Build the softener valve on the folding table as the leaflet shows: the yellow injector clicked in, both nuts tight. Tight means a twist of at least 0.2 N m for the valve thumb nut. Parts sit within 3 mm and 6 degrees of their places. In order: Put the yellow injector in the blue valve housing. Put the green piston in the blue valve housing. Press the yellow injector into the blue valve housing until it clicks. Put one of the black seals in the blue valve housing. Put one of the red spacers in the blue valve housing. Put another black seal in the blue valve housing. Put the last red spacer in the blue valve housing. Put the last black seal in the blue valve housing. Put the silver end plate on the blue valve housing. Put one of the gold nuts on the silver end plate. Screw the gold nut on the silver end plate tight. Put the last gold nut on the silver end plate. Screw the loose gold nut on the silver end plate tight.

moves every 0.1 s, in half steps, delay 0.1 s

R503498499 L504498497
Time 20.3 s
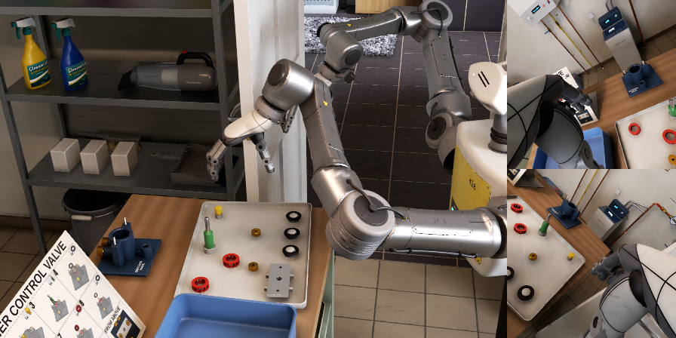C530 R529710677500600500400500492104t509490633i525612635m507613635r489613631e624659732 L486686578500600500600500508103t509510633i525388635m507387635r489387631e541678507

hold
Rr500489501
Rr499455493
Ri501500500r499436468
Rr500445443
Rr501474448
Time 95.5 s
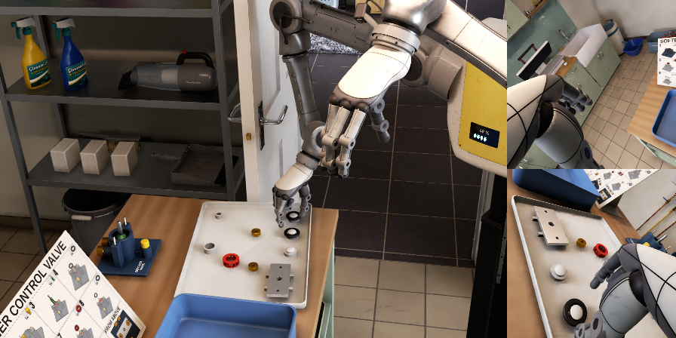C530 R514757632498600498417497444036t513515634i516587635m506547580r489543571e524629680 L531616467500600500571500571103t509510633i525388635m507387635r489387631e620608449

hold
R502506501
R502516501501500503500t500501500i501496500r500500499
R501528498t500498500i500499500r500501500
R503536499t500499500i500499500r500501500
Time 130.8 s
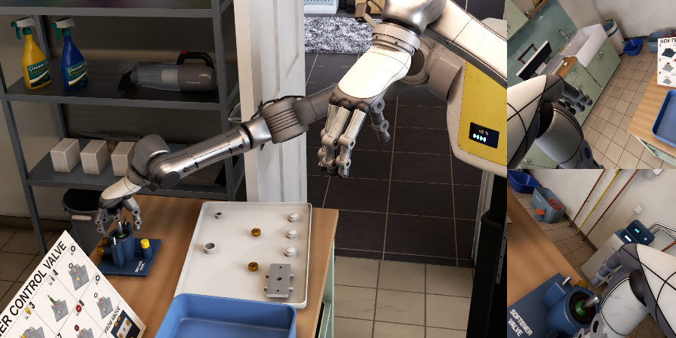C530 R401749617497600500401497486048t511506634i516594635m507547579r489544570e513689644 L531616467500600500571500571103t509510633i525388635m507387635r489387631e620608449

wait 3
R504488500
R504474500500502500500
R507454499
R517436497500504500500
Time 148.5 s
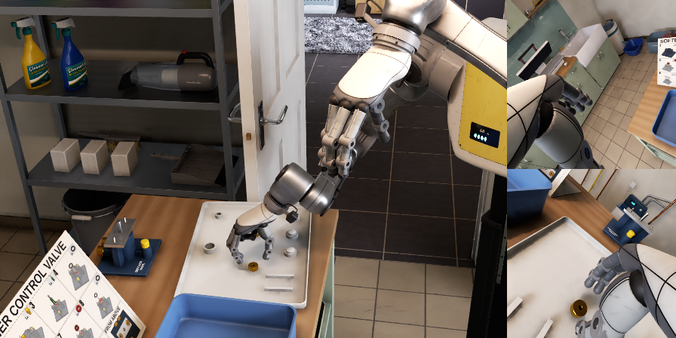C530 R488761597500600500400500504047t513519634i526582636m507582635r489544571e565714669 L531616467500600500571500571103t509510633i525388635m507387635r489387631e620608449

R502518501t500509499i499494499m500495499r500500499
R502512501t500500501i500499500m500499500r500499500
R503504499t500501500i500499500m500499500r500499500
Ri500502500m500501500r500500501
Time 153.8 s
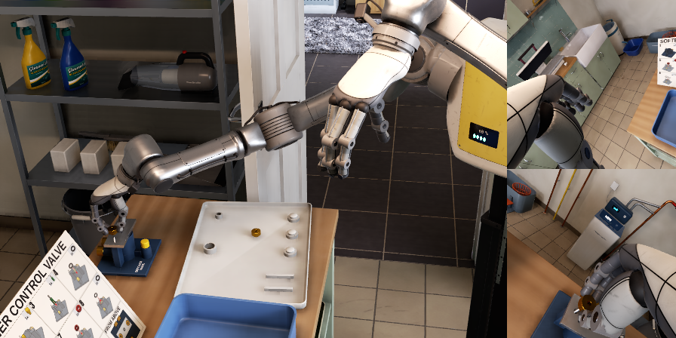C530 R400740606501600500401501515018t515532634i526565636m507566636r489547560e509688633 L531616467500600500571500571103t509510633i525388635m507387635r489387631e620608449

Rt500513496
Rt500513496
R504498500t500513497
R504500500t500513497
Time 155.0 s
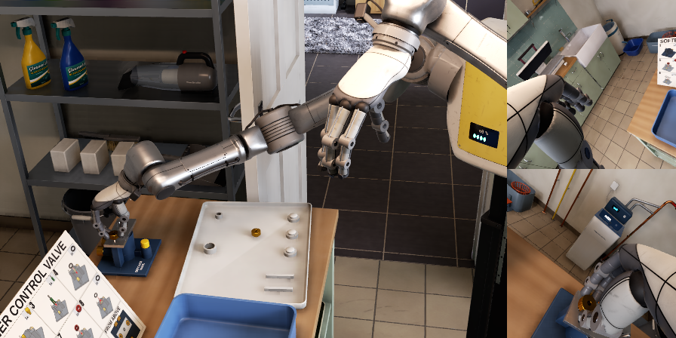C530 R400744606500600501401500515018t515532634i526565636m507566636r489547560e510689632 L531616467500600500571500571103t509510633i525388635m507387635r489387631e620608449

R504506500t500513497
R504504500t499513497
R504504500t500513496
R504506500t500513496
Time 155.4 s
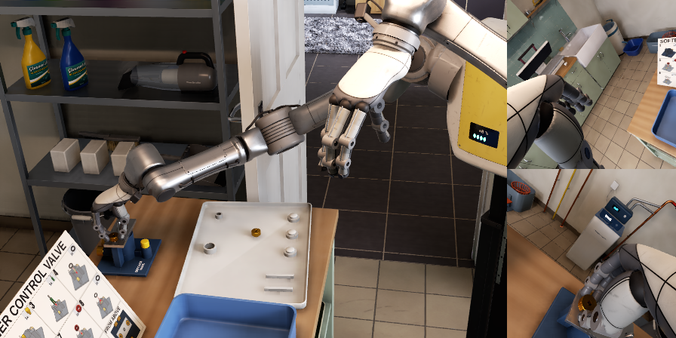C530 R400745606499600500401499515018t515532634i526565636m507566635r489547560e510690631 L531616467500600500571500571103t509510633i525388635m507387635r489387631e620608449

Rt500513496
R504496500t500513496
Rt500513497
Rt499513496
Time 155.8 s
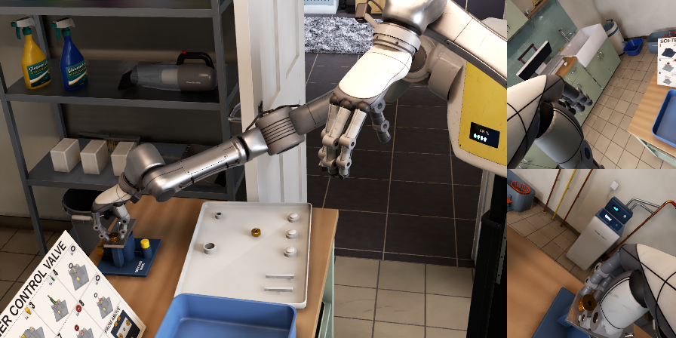C530 R400745606500600501401499515018t515532634i526565636m507566635r489547560e510690631 L531616467500600500571500571103t509510633i525388635m507387635r489387631e620608449

Rt500513496
R504498500t500514496
Rt500513496
Rt500507499i499496499m500496499
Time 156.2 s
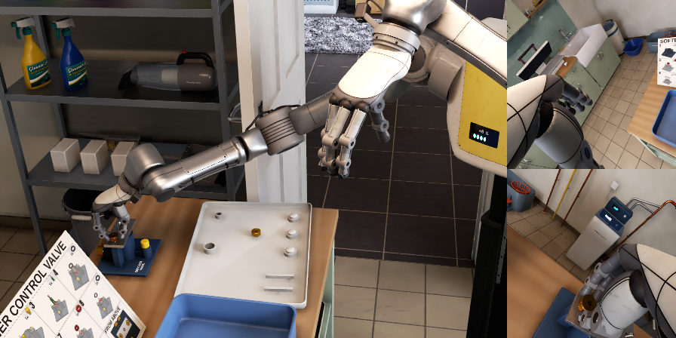C530 R400745606500600501401500515018t515531634i526565636m507566635r489547560e510690631 L531616467500600500571500571103t509510633i525388635m507387635r489387631e620608449

Rt500501500i500499500m500499500
Rt500499500i500501500m500501500
hold
Rt500499500i500501500m500501500
Ri500501500m500501500
Rt499496500i500505500m500505500
Rt499495500i499508500m500508500r500498505
Rt499496500
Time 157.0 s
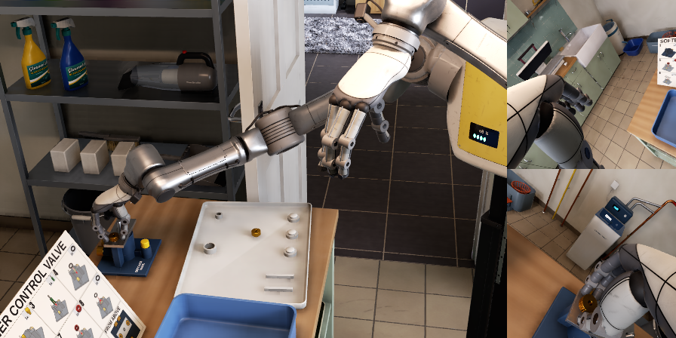C530 R400745606500600501401500515026t515528634i526569636m507570636r489547560e510690631 L531616467500600500571500571103t509510633i525388635m507387635r489387631e620608449

Rt500499500m500503500r500499506
Rt500501500r500499506
Rt500502500r500499505
R505496507r500499504
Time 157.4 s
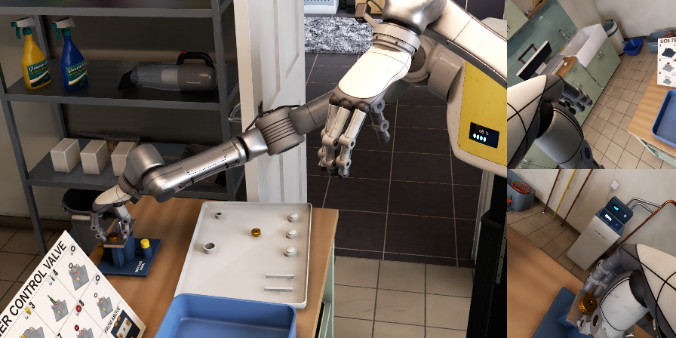C530 R400745606500600501401500515033t514526634i525575636m507575636r489544568e510690631 L531616467500600500571500571103t509510633i525388635m507387635r489387631e620608449

R509500518498498499500i500499500
R506502525
R492502525
R482498509
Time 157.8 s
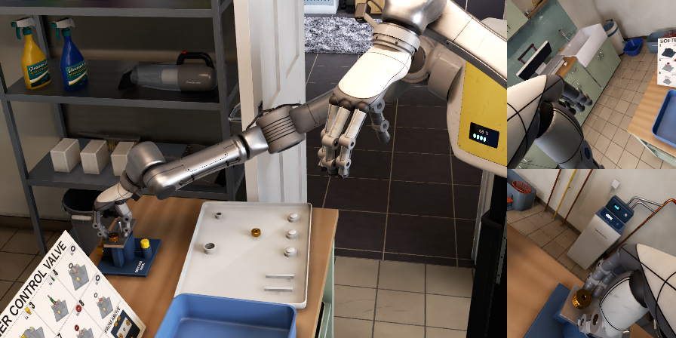C530 R400746609500600500401500514032t515527634i525574636m507575636r489544571e510690633 L531616467500600500571500571103t509510633i525388635m507387635r489387631e620608449

R489496481
R496496458
R496496449
R506496456t501505500
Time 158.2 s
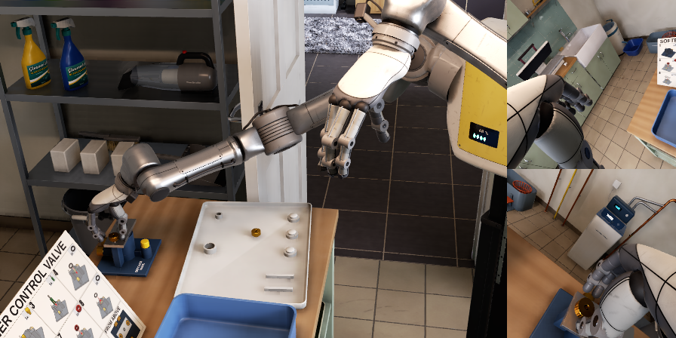C530 R397746606501600500401501514037t514521635i525574636m507575636r489544571e508688628 L531616467500600500571500571103t509510633i525388635m507387635r489387631e620608449

R535496470t501507500
R551498496
R537496525t500501500
R518496545m499498499
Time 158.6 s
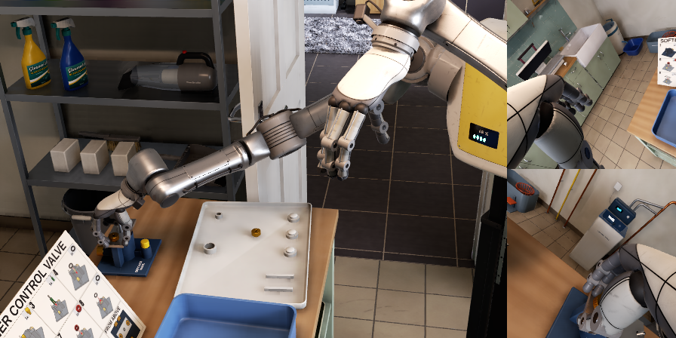C530 R403746601500600500401500514032t515528635i525574636m508579637r489544571e511692630 L531616466500600500571500571103t509510633i525388635m507387635r489387631e620608449

R515498552t500499500m498492498
R503498544m498490497
R475498532m499492498
R461496507i498491498m500499500
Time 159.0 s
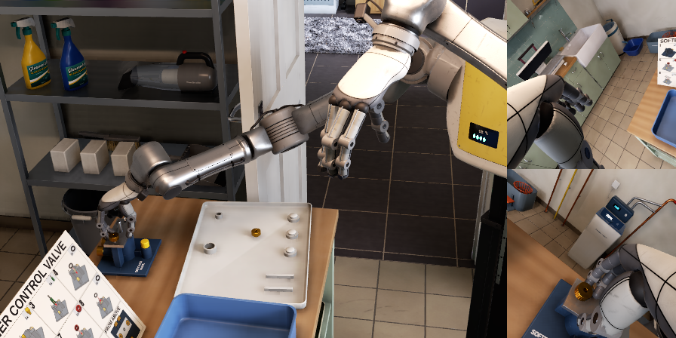C530 R403746610500600500401500514032t515527635i526578636m506573635r489544571e513692637 L531616467500600500571500571103t509510633i525388635m507387635r489387631e620608449

R473494478i500497499m501502501
R490496457i500500499
R495496451i500502500
R506494456t501505499
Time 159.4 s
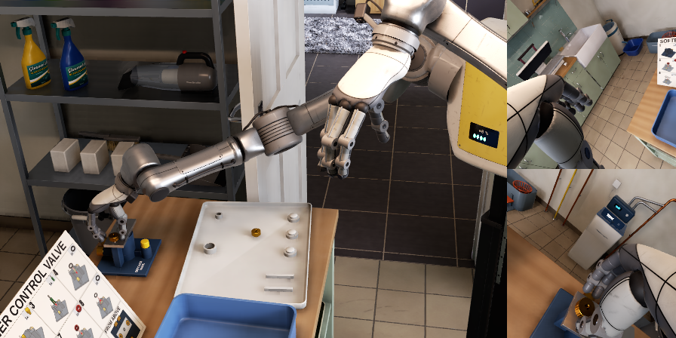C530 R397746606501600500401501514036t514522635i525573635m507574635r489544571e508689628 L531616467500600500571500571103t509510633i525388635m507387635r489387631e620608449

R534496472t501507499
R548498497t501503499
R535496524t500501500
R519496543t500499500
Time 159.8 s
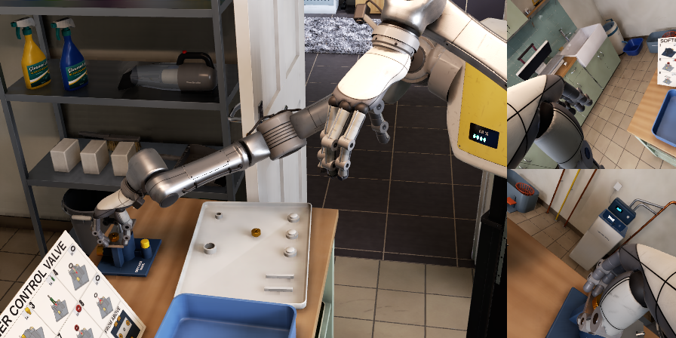C530 R403746601500600500401500514032t515528634i525574635m508579637r489544571e511692630 L531616467500600500571500571103t509510633i525388635m507387635r489387631e620608449

R516498553m498493498e506494534
R505498545i500499500m498490497
R474500534m499492498
R459498507i499491499m500499500
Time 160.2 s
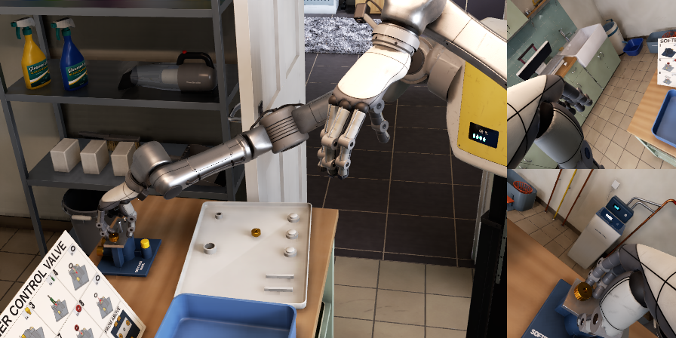C530 R403746610500600500401500514033t515527634i526578636m506573635r489544571e513692637 L531616467500600500571500571103t509510633i525388635m507387635r489387631e620608449

R471496477i500497500m500502501
R490496457i500499500
R495496451i500501500
R506494456t501505499
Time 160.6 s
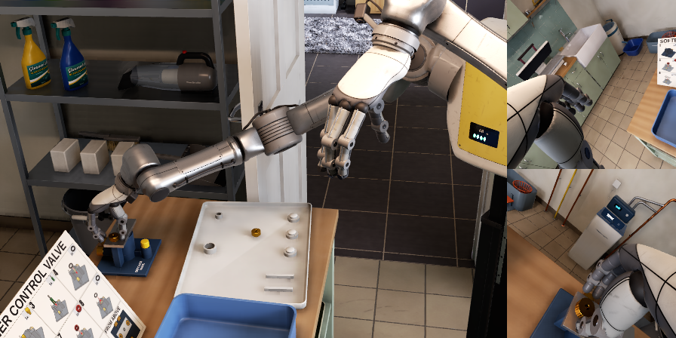C530 R397746606501600500401501514036t514521635i525573635m506574635r489544571e508688628 L531616467500600500571500571103t509510633i525388635m507387635r489387631e620608449

R535496470t501507499i500501500
R550498498
R536496527t500501500
R516496544t500499500m500497499
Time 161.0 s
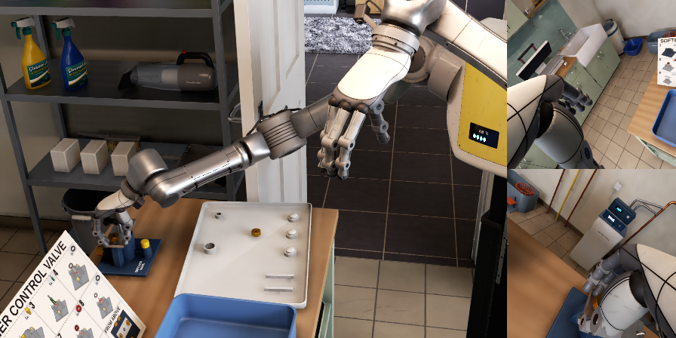C530 R403746601500600500401500514033t515528634i525574635m507580637r489544571e511692630 L531616466500600500571500571103t509510633i525388635m507387635r489387631e620608449

R515498552m499492498
R503498544m499490497
R475498532i498493499m500493498
R461496507i498491499m500499500
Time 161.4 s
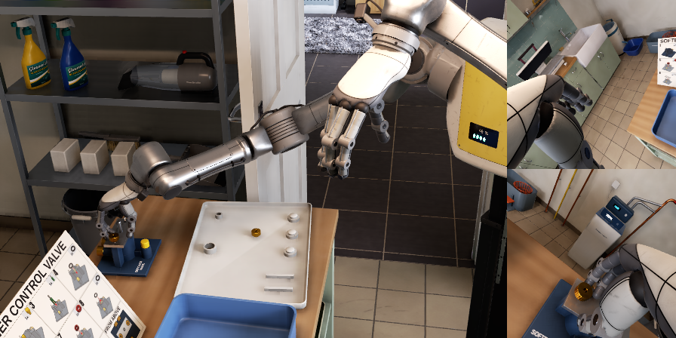C530 R403746610500600500401500514033t515527634i526578636m506573635r489544571e513692636 L531616467500600500571500571103t509510633i525388635m507387635r489387631e620608449

R473494478i500497500m500502501
R489496459i501500500
R494496453i500502500
R506494456t501505500
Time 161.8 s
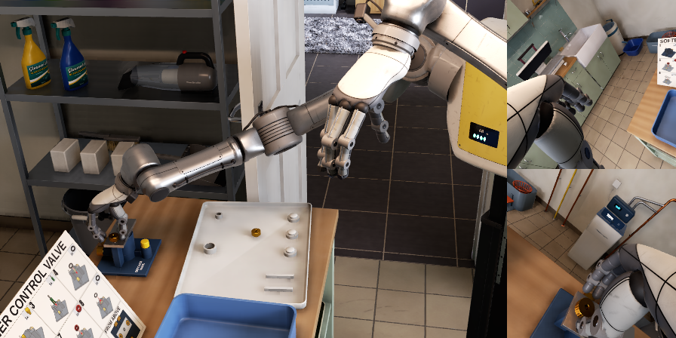C530 R397746606501600500401501514036t514521634i526573635m506574635r489544571e508689628 L531616467500600500571500571103t509510633i525388635m507387635r489387631e620608449

R535496470t501507500i500501500
R548498497
R534496526t500501500
R518496545t500499500e507496535
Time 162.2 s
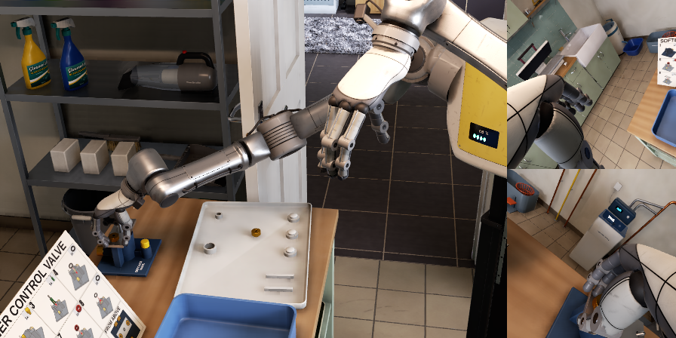C530 R403746601500600500401500514033t515528634i526574635m507579637r489544571e511692630 L531616467500600500571500571103t509510633i525388635m507387635r489387631e620608449

R516498553m499493498
R510498543m499490497
R494498530i498493499m500493498
R485498513i498490499m500499500
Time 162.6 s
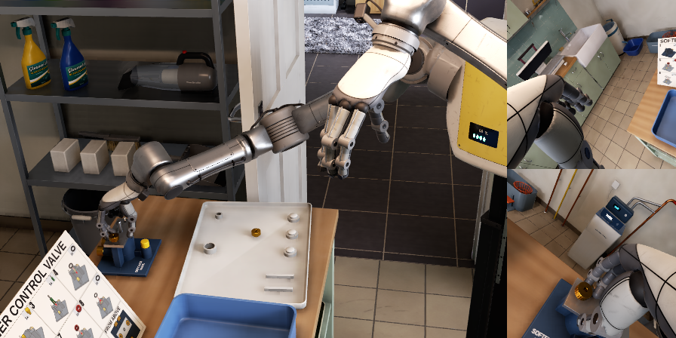C530 R404746609500600500401500514034t515527634i527581636m506573635r489544571e513692637 L531616467500600500571500571103t509510633i525388635m507387635r489387631e620608449

R488496501i498493499m500502501
Ri500499500
Ri500501500
Ri501502500
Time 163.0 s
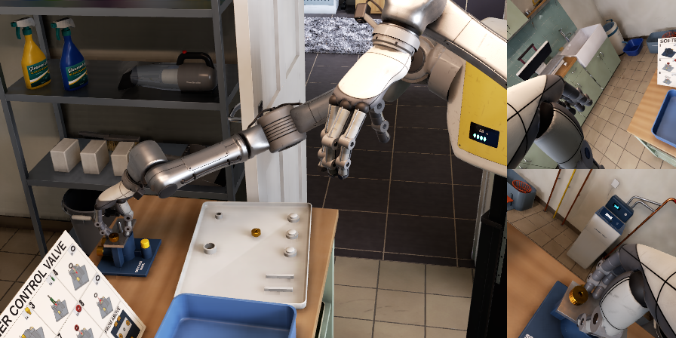C530 R401746610500600500401500514030t515527634i525572635m506574635r489544571e511690635 L531616467500600500571500571103t509510633i525388635m507387635r489387631e620608449

R498496504
R486496506502502501500
R479496497
R486496475
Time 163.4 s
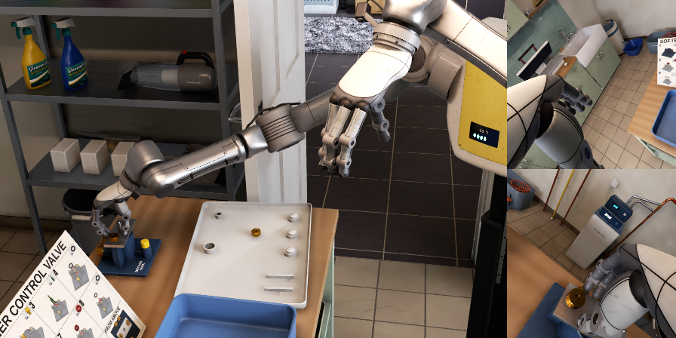C530 R399746611500600500401500515031t515527634i526574635m506574635r489544571e510689633 L532616467500600500571500571103t509510633i525388635m507387635r489387631e620608449

R494496457
R495494451
R506496456t501506499
R533496469t501508499
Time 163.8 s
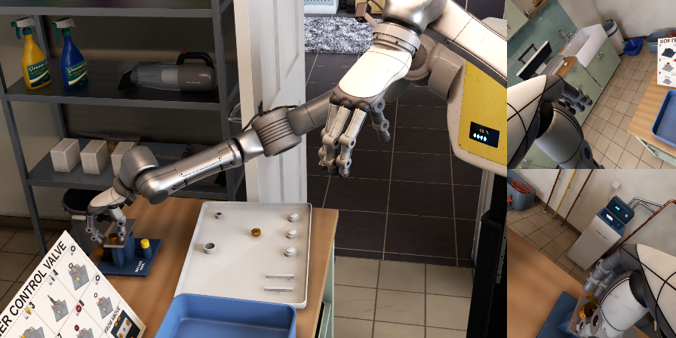C530 R397746603500600500401500515036t514522635i526574635m506574635r489544571e508688626 L532616467500600500571500571103t509510633i525388635m507387635r489387631e620608449

R551498496t501504499
R537496525499500502500t500501500
R520496545t500499500
R516498553m499493498
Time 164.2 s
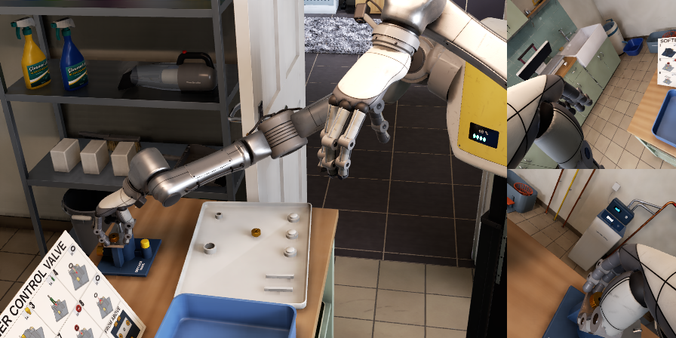C530 R403746603499600500401499515034t515528634i526574635m507581637r489544571e512692632 L531616467500600500571500571103t509510633i525388635m507387635r489387631e620608449

R503498544m500491497
R475498532i498493499m500494498
R461496507i498492499m500499500
R473494478m500502501
